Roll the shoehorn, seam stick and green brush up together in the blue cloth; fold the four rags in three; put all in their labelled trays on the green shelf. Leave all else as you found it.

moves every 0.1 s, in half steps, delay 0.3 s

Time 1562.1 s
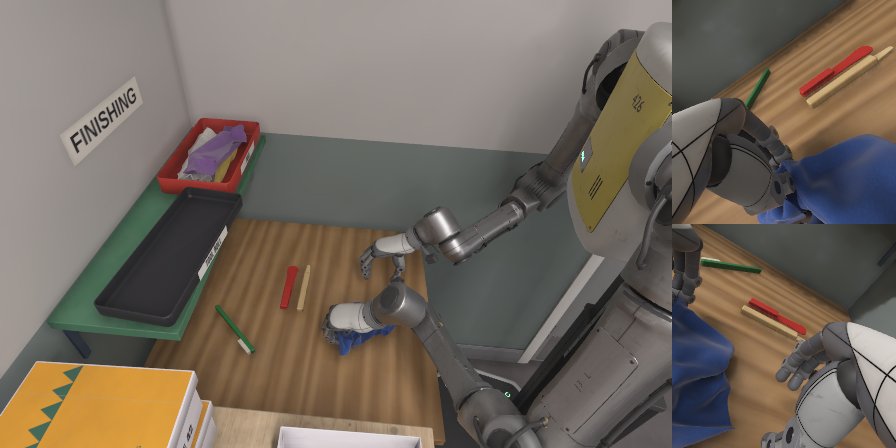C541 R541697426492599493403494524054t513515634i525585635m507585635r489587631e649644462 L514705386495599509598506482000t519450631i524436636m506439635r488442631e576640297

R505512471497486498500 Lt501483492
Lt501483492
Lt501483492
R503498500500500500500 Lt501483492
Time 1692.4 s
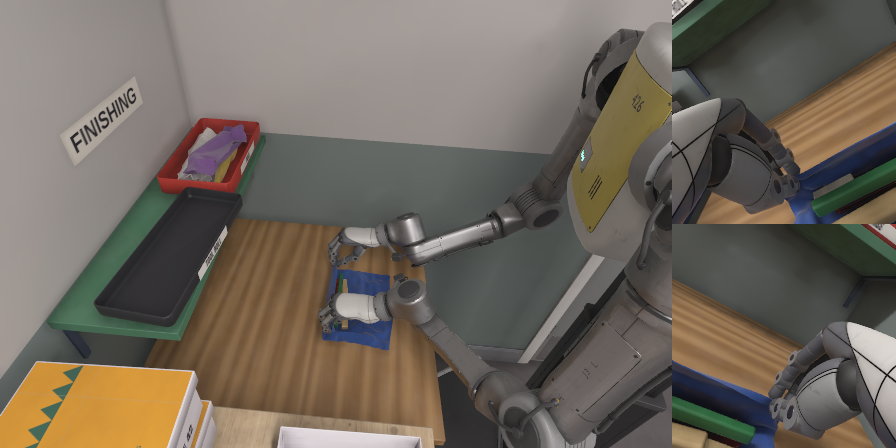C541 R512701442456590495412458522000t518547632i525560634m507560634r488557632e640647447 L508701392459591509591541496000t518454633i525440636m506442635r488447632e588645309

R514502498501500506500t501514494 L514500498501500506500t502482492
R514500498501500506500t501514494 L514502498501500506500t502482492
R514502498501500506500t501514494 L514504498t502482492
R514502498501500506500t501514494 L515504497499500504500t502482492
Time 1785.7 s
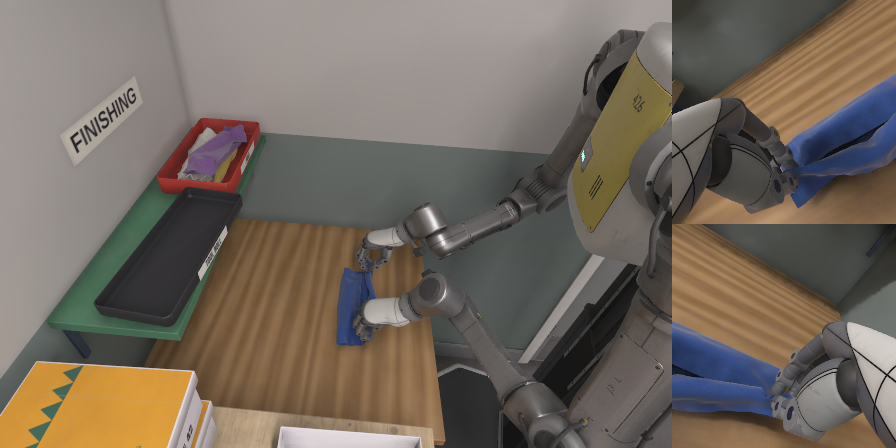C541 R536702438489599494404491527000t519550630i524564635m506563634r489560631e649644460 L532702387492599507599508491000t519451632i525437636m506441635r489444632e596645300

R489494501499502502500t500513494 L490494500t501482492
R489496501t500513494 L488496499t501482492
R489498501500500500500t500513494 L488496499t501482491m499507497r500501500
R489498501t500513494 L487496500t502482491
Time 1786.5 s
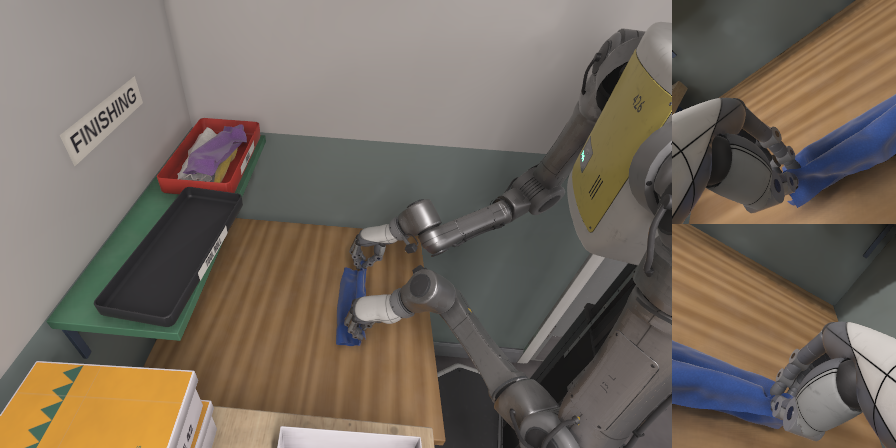C541 R531700439489599494405491529000t519550630i524564635m506563634r489560631e644645460 L527700387492599506599508492000t518451632i527438636m506441635r489445632e593645302

R484496500t500513494 L487496500t502481491
R486498502t500513494 L487498500t502481491m500507497
R487500500t500513494 L487498500t502481491e482498501
R487500500t500513494 L486500502t502481491
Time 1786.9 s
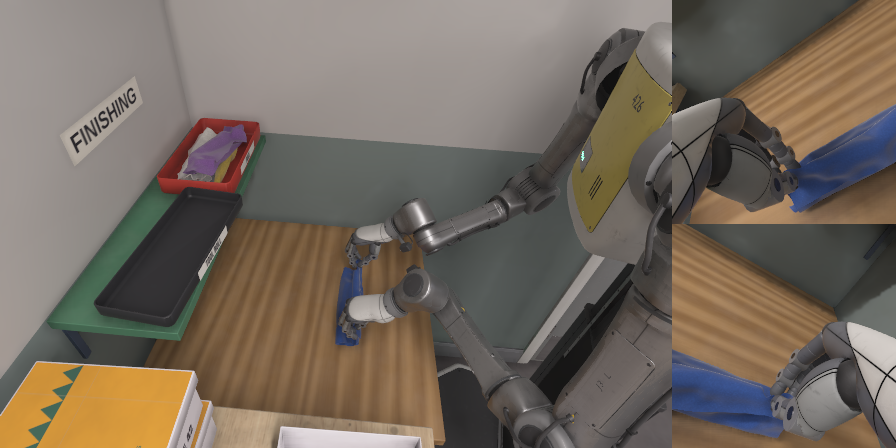C541 R527699440489599494405491529000t519550630i524564635m506563634r489560631e641645460 L523699387492599507599508492000t518451632i527438636m506441635r489445632e591645302

R487500500t500513494 L487500500t502481491
R487500500t500513494 L487502500t502481491
R487502500t500513494 L487504500t502481491
R487504500t500513494 L487504500t502481491
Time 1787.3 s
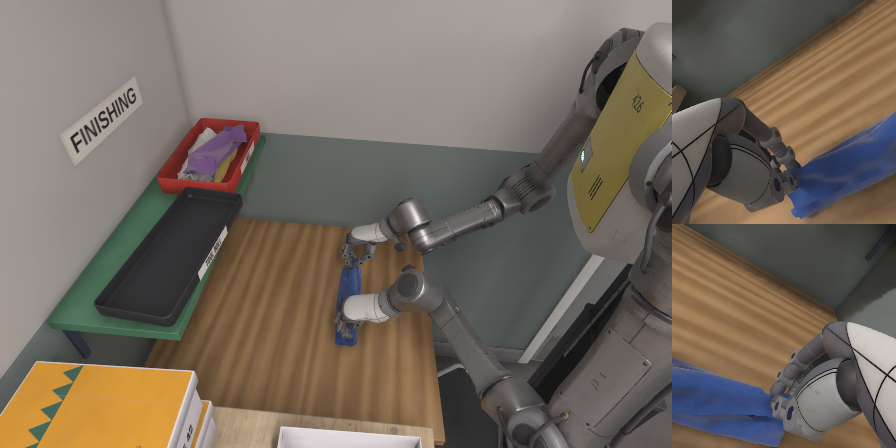C541 R524700440489599494405491529000t519550630i524564635m506563634r489560631e638645460 L520699387492599507599509492000t518451632i527438636m506441635r489445631e588644303

R488506503t500513494 L487504500t502481491
R488506503t500513494 L487506500t502481491
R489506501t500513494 L489508501t502481491
R488508499t500513494 L489508501t502481491
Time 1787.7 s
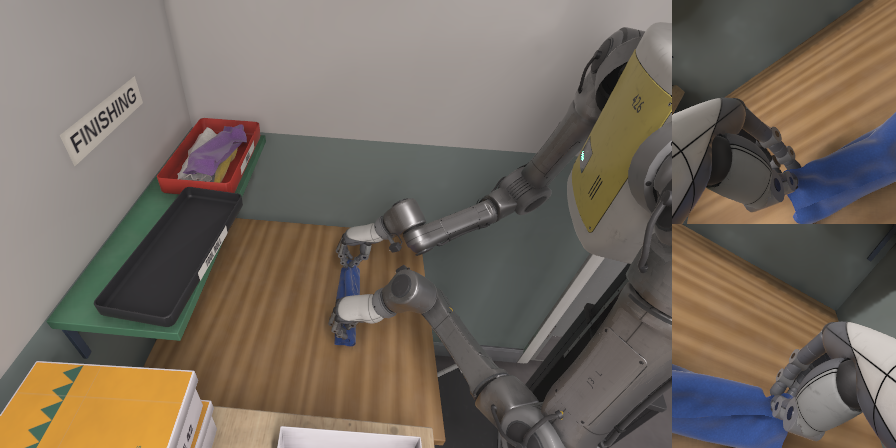C541 R521701440489599494405491529000t519550630i524564635m506563634r489560631e635645459 L517700387492599507599509492000t518451632i527438636m506441635r489445631e586644303

R493504499t500513494 Lt502481491
Rt500513494 L498500499t502481491
Rt500513494 Lt502481491
Rt500513494 Lt502481491
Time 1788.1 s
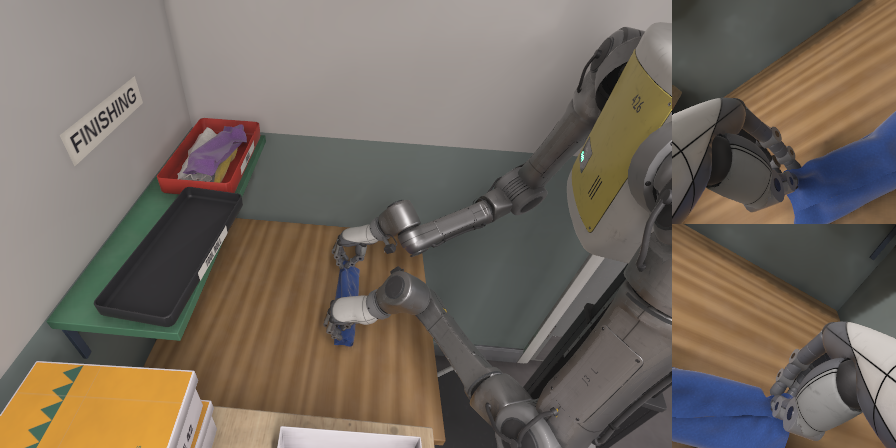C541 R518702440489599494405491529000t519550630i524564635m506563634r489560631e632644459 L514702388492599507599509492000t518451632i527438636m506441635r489445631e585644304

Rt500513494 Lt502481491
R496502499t500513494 L494502501t502481491
R487506500t500513494e482496504 L489506501t502481491
R484508500t500513494 L486508502t502481491
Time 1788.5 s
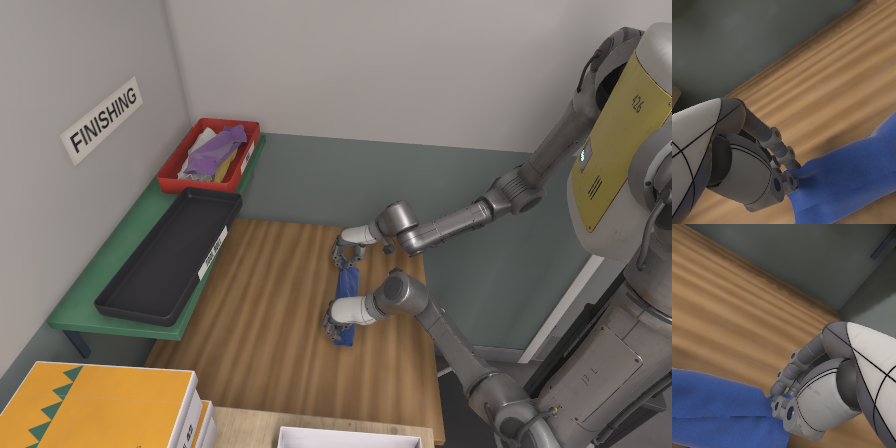C541 R518702441489599494405491529000t519550630i524564635m506563634r489560631e632644458 L513702388492599507599509492000t518451632i527438636m506441635r489445631e584644304

R486508502t500513494 L487508500t502481491
R489508501t500513494 L487508500t502481491
R492506501t500513494 L490508500t502481491
R492508501t500513494 L493508499t502481491
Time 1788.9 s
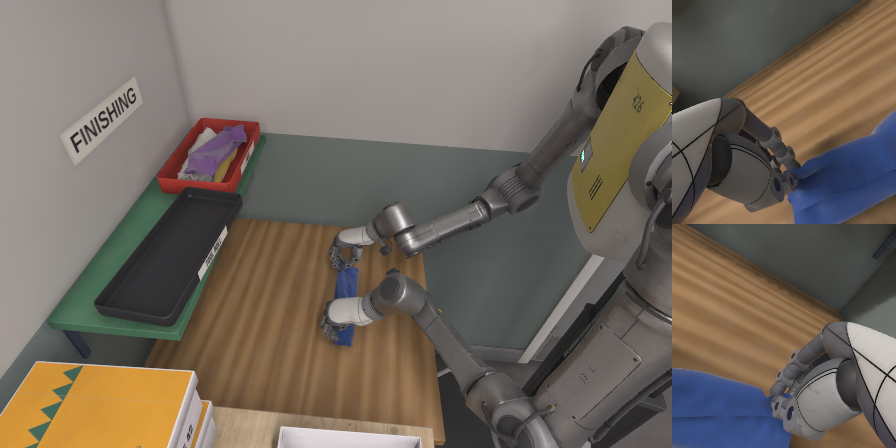C541 R516704441489599494405491529000t519550630i524564635m506563634r489560631e629644459 L512703388492599507599509492000t518451632i527438636m506441635r489445631e583644305

R492510501t500513494 L493508499t502481491
R493510499t500513494 L493510499t502481491
R496510499t500513494 L493512499t502481491
R496510499t500513494 L494510501t502481491
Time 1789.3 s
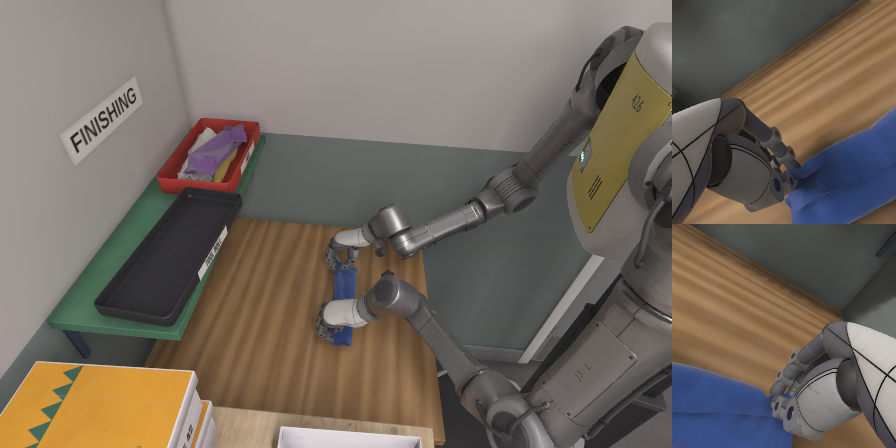C541 R513706441489599494405491529000t519550630i524564635m506563634r489560631e627644458 L509706388492599507599509492000t518451632i527438636m506441635r489445631e582644307

R497510500t500513494 L496510499t502481491
R497506500t500513494 L497506500t502481491
R496504502t500513494 L497504500t502481491i496516493
R496502502t500513494 L497502500t501487494i496513495m500505497r500499500
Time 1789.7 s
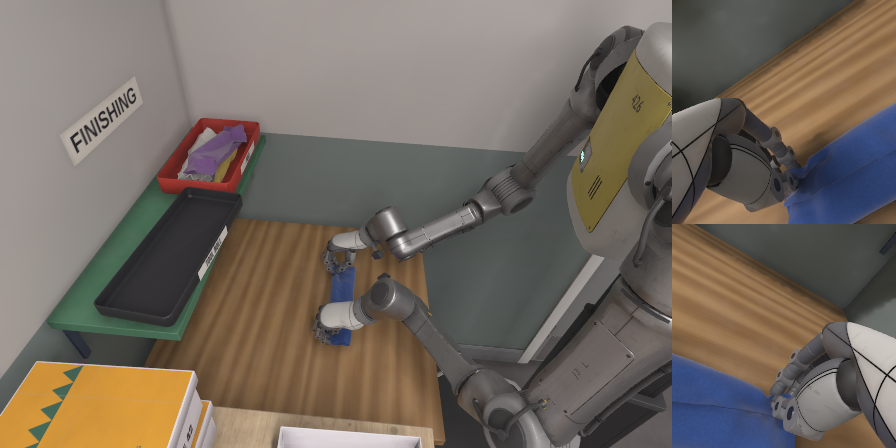C541 R511708441489599494405491529000t519550630i524564635m506563634r489560631e625644457 L507708388492599507599509492000t518451632i527438636m506441635r489445631e581644308

R497500500t500513494 L496500499t499498499i497507497m500502499r500496500
R497498500t500508497i499489497m500496499r500501500 Lt498509502i499500499m501496500r500491500
R497498500t498496502i500496499m500499500r500504500 L498498499i499502499m501498500r500495500
R497498500t497486504i501502500m500504501r500507500 L498498499t498512502i500497500m500495501r500494500
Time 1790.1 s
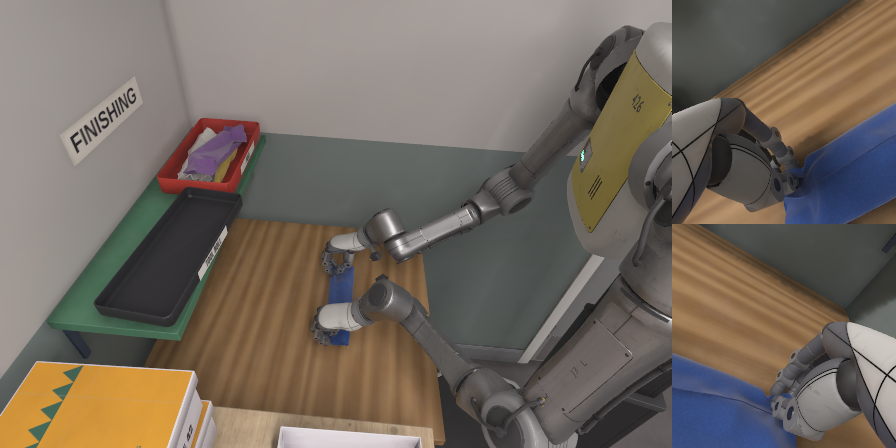C541 R510710441489599494405491529000t519550630i524564635m506563634r489560631e624643456 L506710388492599507599509492000t518451632i526438636m506441635r489445631e580644308

R497498500i501502500m500502500r500504500 L497498500i500499500m500498500r500499500
R497498500t498487502i500506501m500505501r500505500 L497498500t498509500i500496500m500496500r500496500e489496501
Rt499496500i500501500m500501500r500501500 Lt499505500i500499500m500499500r500499500e489496501
R498496499t499496500i500504500m500504500r500504500 L498498499t499505500i500496500m500496500r500496500
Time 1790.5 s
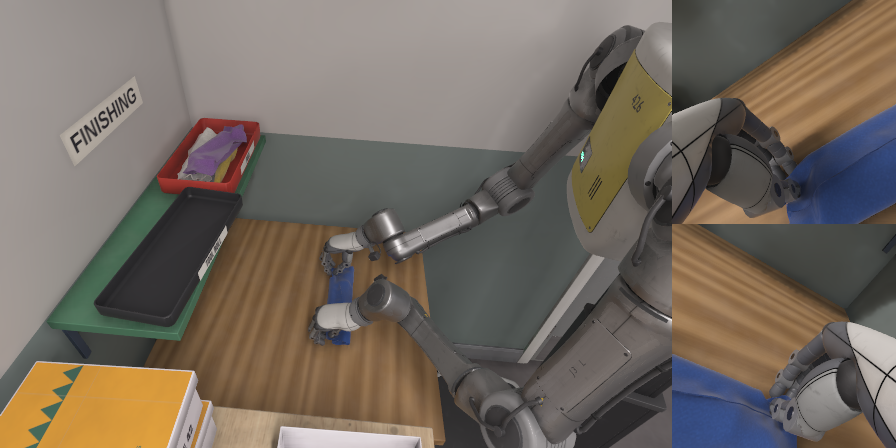C541 R509710441489599494405491529002t518545632i524562635m507563635r489564631e623643456 L505710388492599507599509492006t517460634i525439635m507438635r489438631e580644309

R498494499t500499500i500501500m500501500r500501500 L497496500t500499500m500498500
R497492500t499496500i500504500m500504500r500504500 L497494500t500501500i500494500m500495500r500494500
R499492502t500498500i500502500m500501500r500501500 L498492503t500499500i500498500m500498500r500498500
R499490502t499496500i500505500m500504500r500504500 L499490502t500503500i500496500m500495500r500496500
